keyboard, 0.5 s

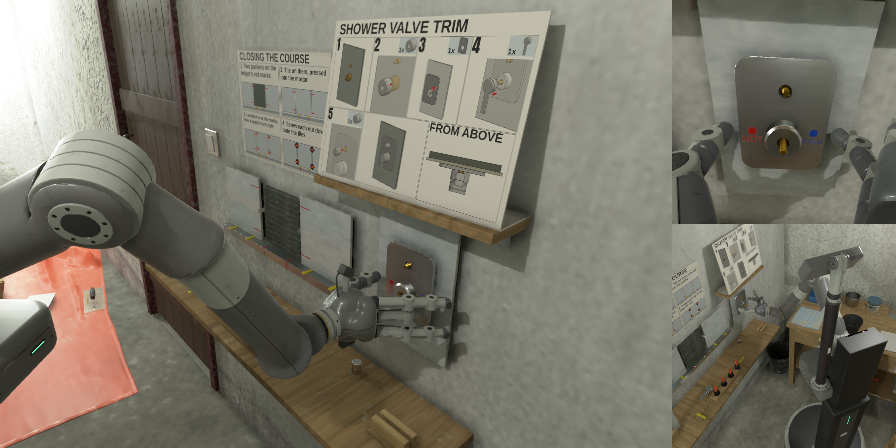R 125 464 806, 76 0 65, 65 0 -76, 116, tips 0 -71 176, 30 121 161, 0 68 178, -30 124 157. Base. Camera 749, 0 37 93, 100 0 0

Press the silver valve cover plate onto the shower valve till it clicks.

> d2 w2 x31 thumb 0 7 0 middle 0 -13 0
